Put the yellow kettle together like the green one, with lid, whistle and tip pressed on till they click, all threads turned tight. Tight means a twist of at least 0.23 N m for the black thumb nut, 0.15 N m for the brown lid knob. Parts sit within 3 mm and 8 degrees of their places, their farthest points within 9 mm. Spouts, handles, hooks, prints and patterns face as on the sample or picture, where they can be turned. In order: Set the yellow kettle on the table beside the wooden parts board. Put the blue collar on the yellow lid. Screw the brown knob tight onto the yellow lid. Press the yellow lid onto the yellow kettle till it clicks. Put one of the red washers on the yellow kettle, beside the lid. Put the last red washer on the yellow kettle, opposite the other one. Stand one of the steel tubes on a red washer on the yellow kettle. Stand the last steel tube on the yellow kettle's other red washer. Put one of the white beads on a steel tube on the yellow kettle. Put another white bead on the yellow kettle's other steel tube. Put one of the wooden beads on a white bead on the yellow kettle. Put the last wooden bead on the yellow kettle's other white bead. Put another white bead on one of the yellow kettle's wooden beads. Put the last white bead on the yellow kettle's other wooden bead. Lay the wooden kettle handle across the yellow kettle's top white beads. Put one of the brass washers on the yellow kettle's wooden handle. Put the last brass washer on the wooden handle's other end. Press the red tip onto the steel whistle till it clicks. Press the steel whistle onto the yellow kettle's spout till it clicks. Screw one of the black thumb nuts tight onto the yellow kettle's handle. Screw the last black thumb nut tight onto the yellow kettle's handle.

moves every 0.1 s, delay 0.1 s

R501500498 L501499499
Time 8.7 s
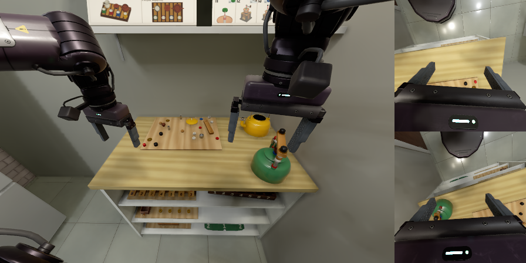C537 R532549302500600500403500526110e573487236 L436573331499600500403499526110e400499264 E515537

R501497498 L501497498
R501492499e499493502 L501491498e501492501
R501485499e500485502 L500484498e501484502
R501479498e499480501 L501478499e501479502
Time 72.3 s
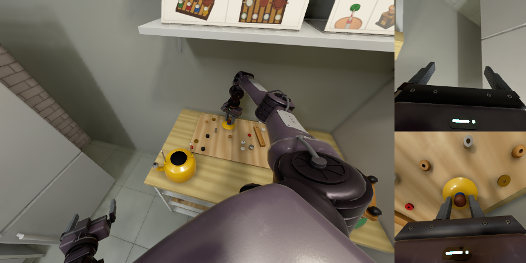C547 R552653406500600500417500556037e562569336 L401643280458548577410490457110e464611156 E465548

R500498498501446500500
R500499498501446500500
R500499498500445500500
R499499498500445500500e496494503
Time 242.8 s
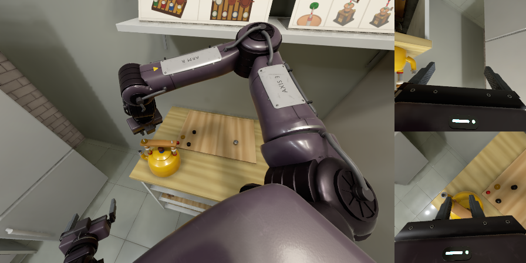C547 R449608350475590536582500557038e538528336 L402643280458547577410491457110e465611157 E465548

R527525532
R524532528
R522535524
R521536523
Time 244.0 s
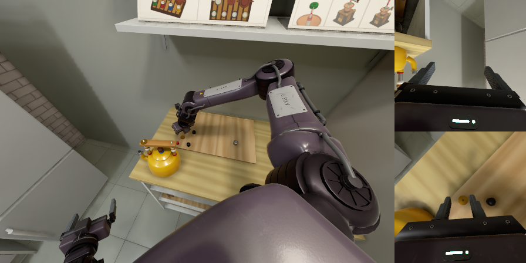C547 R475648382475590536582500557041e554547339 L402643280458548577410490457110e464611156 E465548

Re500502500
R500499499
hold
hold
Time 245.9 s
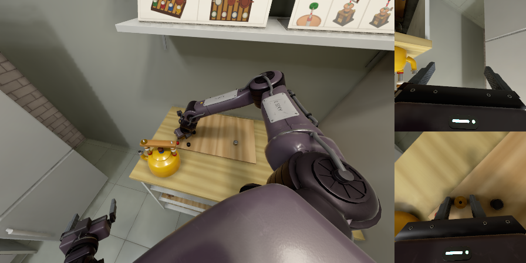C547 R476659382475590536582500557041e553555340 L402643280458548577410490457110e465611156 E465548

R500499499500500500460
hold
hold
hold
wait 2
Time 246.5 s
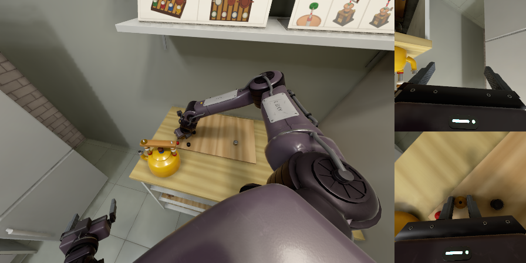C547 R475659382475590536582500557028e553555340 L402643280458548577410490457110e465611156 E465548

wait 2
R500490499
R500479498
R500465493
R500455487
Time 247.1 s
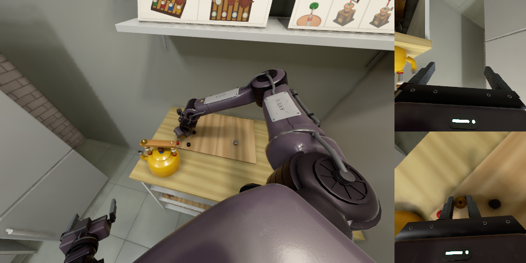C548 R476653382475590536582500557028e556551339 L402643280458548577410490457110e465611156 E465548

R499452478
R499454471e509480496
R499455468e509479495
R498455467
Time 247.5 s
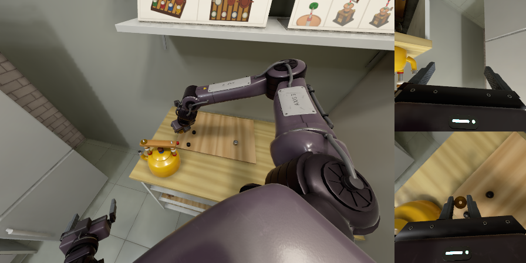C547 R475635374475590536582500557028e561545338 L402643280458548577410490457110e464611156 E465548

R499455467
R499457465
R498464459
R498472454
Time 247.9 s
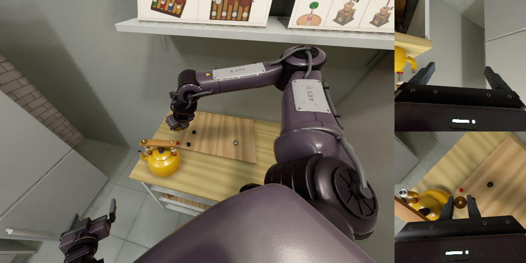C547 R474614357475590536582500557028e563535335 L402643280458547577410490457110e464611156 E465548

R498485452e487479498
R498496454e481476497
R499501465
R500502478
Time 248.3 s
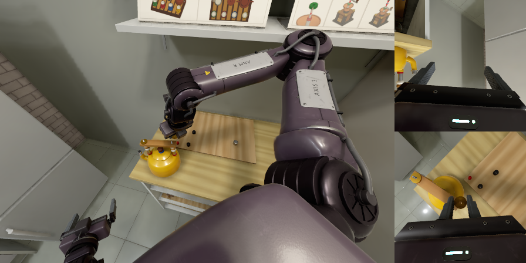C547 R473609340475590536582500557028e559528335 L402643281458547577410490457110e464611157 E465548

R500501490
hold
hold
hold
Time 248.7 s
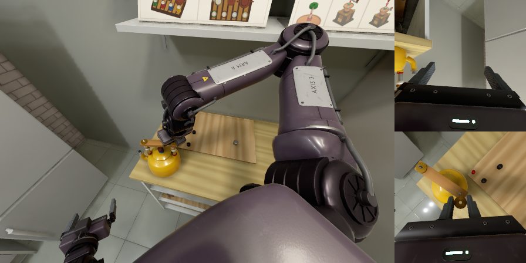C547 R473609335475590536582500557028e556527335 L402643281458548577410490457110e464611157 E465548

R497500503
R494501507
R493501509
R494502508
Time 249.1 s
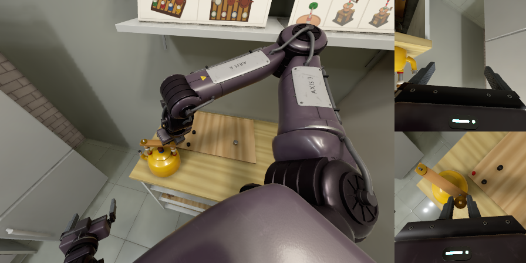C547 R472610336475590536582500557028e555528335 L402643281458547577410490457110e464611157 E465548

R496502504
R499502500
R500502499
R500503499
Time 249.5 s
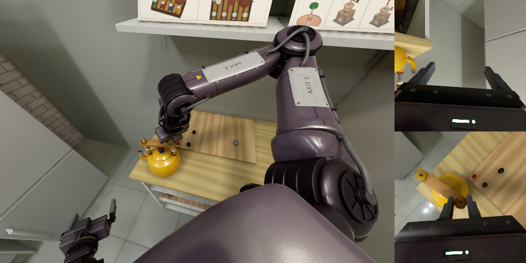C547 R470611339475590536582500557028e554528335 L402643280458548577410490457110e465611156 E465548

R500504499
R500504499
R501503499
hold
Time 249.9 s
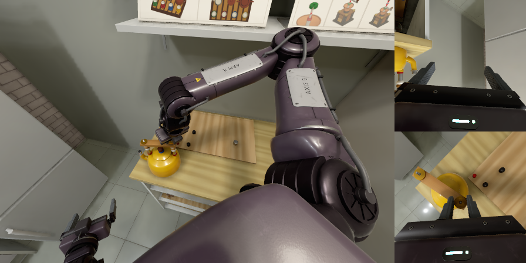C547 R470613339475590536582500557028e554529336 L402643281458548577410490457110e464611157 E465548

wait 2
R500499499
hold
R500501499
R500504499
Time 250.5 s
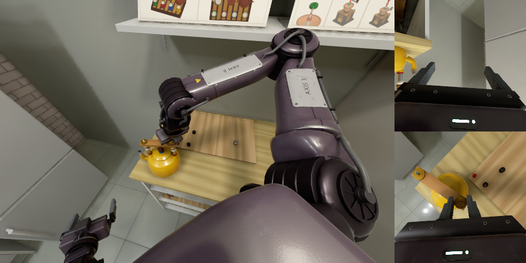C547 R470613339475590536582500557028e554530336 L402643281458548577410490457110e464611157 E465548

R501505499
R501504499500500500510
hold
R500500499
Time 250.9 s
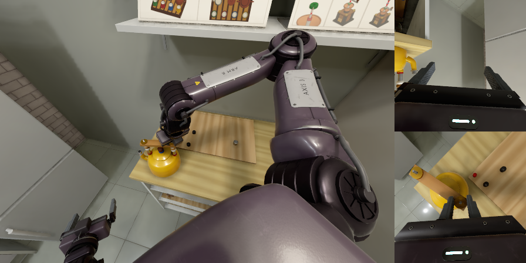C547 R470615339475590536582500557028e553530336 L402643281458548577410490457110e464611157 E465548

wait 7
R501500499
hold
hold
hold
